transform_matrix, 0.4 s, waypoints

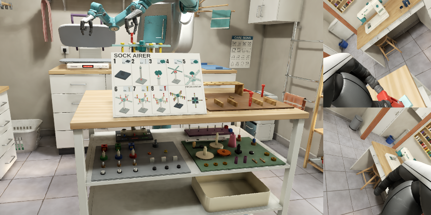R 377 -421 1235, 5 0 -100, 100 0 5, 27, tips 15 18 124, 15 76 125, 6 44 75. L 359 8 1245, -1 4 -100, -89 45 3, 7, tips 16 -31 124, 16 -61 125, 6 -45 62. Base. Camera 1550 1126 1208, -78 -57 -27, -59 80 2
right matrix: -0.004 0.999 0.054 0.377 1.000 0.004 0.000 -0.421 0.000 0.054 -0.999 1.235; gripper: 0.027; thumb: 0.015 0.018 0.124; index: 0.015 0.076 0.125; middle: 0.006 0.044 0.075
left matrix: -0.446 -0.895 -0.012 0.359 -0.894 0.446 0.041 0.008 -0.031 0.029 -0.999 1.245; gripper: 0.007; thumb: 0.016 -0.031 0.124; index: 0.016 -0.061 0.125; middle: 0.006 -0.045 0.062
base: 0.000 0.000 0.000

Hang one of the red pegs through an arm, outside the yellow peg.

right thumb: 0.015 0.017 0.124
left matrix: -0.446 -0.895 -0.012 0.358 -0.894 0.445 0.041 0.008 -0.031 0.029 -0.999 1.228; gripper: 0.000; thumb: 0.017 -0.040 0.121; index: 0.018 -0.052 0.122
